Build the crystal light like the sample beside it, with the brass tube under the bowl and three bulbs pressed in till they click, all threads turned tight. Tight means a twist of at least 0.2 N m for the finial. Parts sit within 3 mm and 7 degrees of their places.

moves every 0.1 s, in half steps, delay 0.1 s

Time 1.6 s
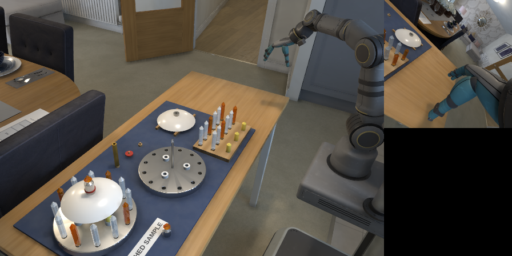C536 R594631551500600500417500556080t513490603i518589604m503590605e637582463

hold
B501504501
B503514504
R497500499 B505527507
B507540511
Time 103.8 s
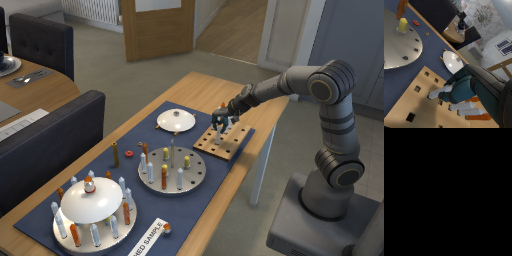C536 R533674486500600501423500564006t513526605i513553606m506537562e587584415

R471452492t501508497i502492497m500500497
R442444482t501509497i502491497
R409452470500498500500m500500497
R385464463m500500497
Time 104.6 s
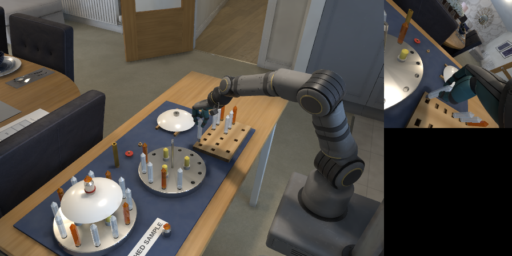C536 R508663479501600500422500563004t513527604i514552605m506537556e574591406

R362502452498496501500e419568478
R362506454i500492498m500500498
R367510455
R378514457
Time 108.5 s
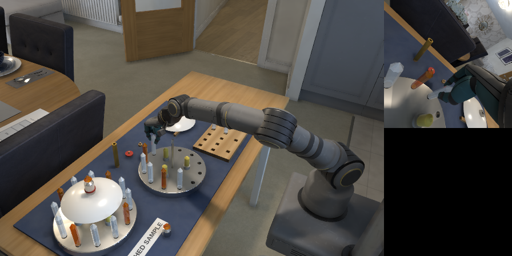C536 R472672466498600504421496561008t513525604i513554606m506537553e555610402

Rm500500505
hold
Rm499500505
Rm499500504
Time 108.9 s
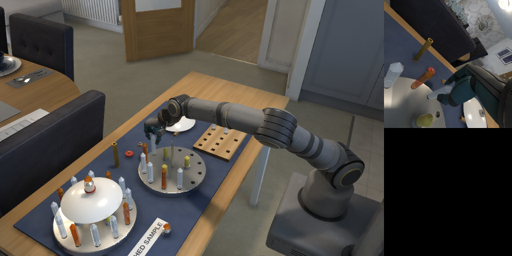C536 R472672466498600504421496561015t513521604i513559606m506537558e555610402

Rm500500502
R501488502m500500502
R503468501
R518450513t500499500
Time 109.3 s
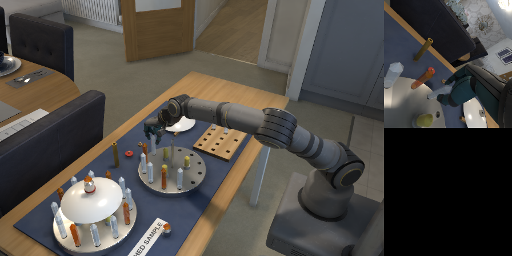C536 R472672466498600504421496561015t513520604i513560606m505537561e555609402

R543440535498502501500m500500501
R574446559498506501500e535454512
R599458580497508499500e540448521
R613474589497510499500e542450527
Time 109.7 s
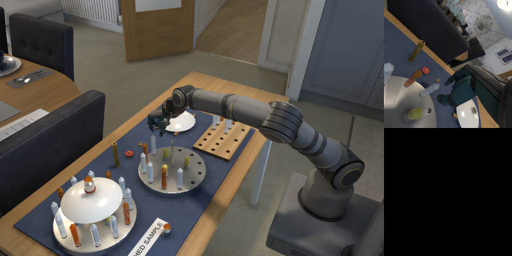C536 R477664469497600504421496561016t513520604i513560606m505537562e558605403

R620486595497510499500e541452536
R623492596497510499500
R623496596497510499500
R623500596497512497500
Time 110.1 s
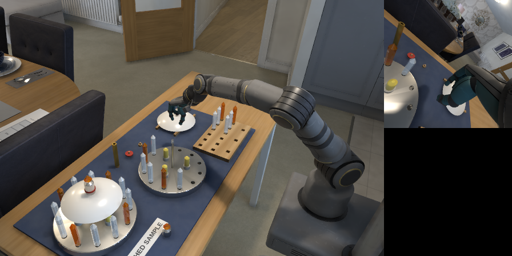C536 R497661485498600502425497566016t513520604i513560606m505537562e567596410

R623502596497512497500
R620506595497512497500
R620512595497510499500e525490553
R610528586497508499500
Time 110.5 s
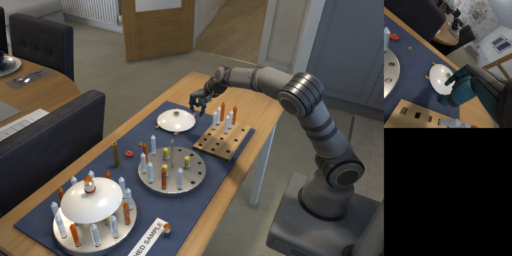C536 R516661500499600501429499570016t513520604i513560606m505537562e572592418

R592552572499506498500
R562566551
R537568529
R516554513500502500500
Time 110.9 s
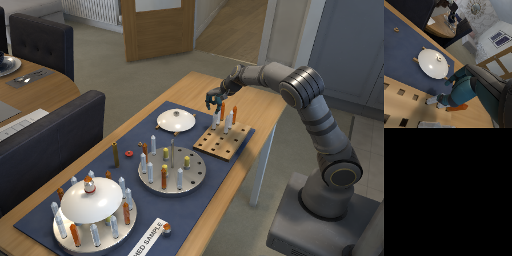C536 R528667510499600500431500573016t513520604i513560606m505537562e573593424

hold
R501516502
R501506502
hold
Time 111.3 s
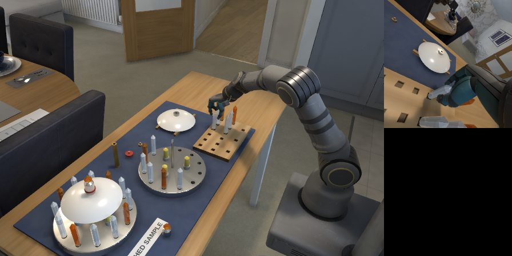C536 R530674511499600500432500573016t513520604i513560606m505537562e572594427

hold
hold
R499500498t500505500i500493499
R501500497
Ri500494500
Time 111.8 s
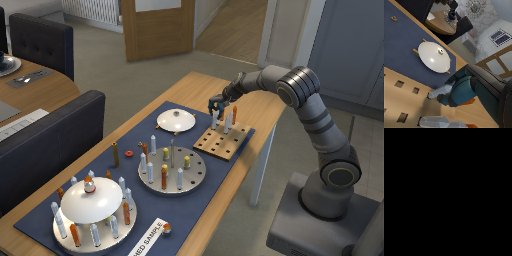C536 R531675511499600500432500573010t513523604i513555605m505537562e572594427

Rt500504500i500496500
Ri500495500
R500496500t499500500i500499500
R500482500t500503499i501495499m500500499
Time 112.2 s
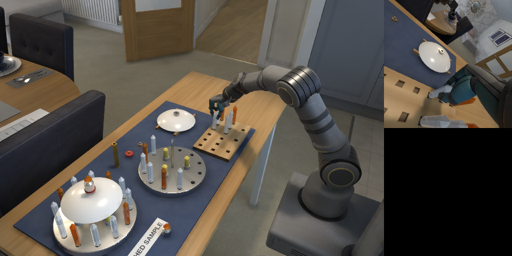C536 R531675511499600500432500573007t513525605i513552606m505537562e572594427

R498464494t501508498i502492497m500500497
R489450466i501492497
R480444431t501509498i501492498m500500497e527468436
R472454393m500500497e536464415
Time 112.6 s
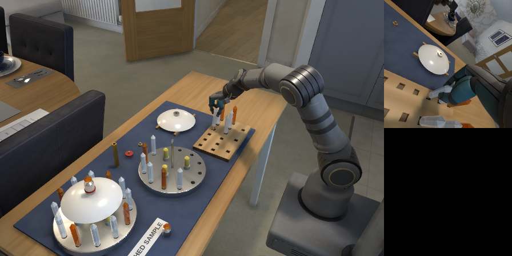C536 R529668507499600500432499573006t513525604i513550605m505537559e575591422

R465468370i501492498
R463482358m500500497
R461490352
R458494351e532494398
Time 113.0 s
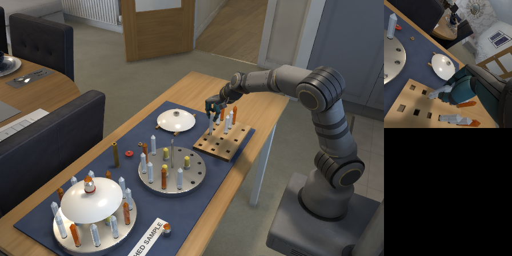C536 R525664489499600501432499573006t513525604i513550606m505537556e580587411

R457498349m500500498
R456498347
R456498347
R456500347m500501498
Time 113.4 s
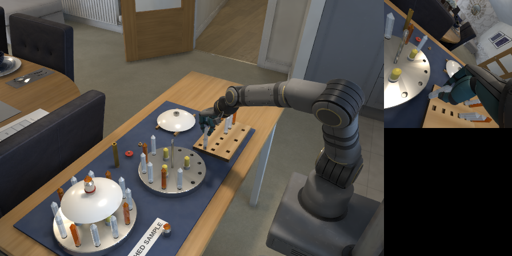C536 R517664463500600500432500573006t513525605i513550606m505537554e584588391

R457502349
R461506354
R464512366
R471518397
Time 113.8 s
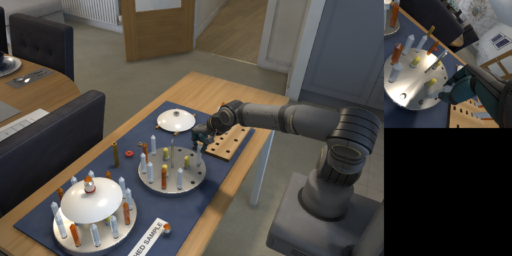C536 R512664443499600500432499573006t513526604i513550606m506538553e587593377

R480524431
R490522463499500498500
hold
R498506494
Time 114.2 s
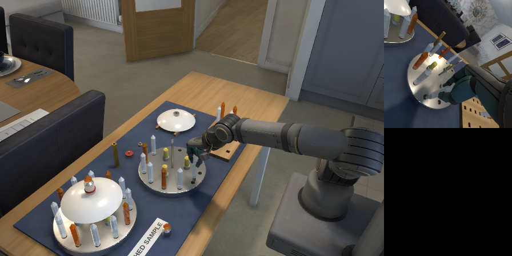C536 R508668432500600501432500573006t513526604i513550606m506538553e588599368

hold
hold
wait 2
R500500504
R496500506
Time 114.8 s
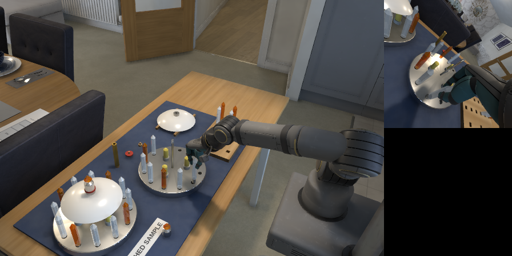C536 R508668431500600500432500573006t513526604i513550606m506538553e588600368

R495500508
R494502507
R498504505
R499508503
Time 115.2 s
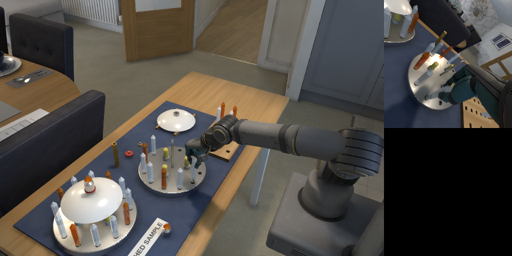C536 R508669432500600500432500573006t513526604i513550606m506538553e587600369

R499510503
R501512502
R501514502
R500514500
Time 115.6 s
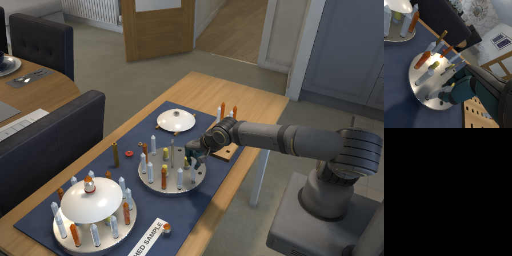C536 R507670432500600500432500573006t513526604i513550606m506538553e587600369

R500512500
R499512498
R500510500
R500508500
